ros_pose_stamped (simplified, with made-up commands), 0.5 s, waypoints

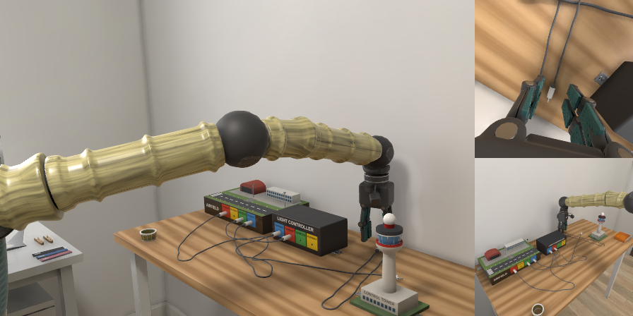R 949 -599 54, 1 1 -100, -12 99 1, 44. Camera -357 -1248 594, 74 64 -21, 65 -76 -5
pose: {position: {x: 0.9491, y: -0.5989, z: 0.0538}, orientation: {x: -0.058, y: 0.998, z: 0.003, w: 0.007}}
gripper: {position: 0.0436}

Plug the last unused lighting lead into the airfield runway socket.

pose: {position: {x: 0.9479, y: -0.5995, z: 0.0172}, orientation: {x: -0.054, y: 0.999, z: 0.003, w: 0.004}}
gripper: {position: 0.0186}
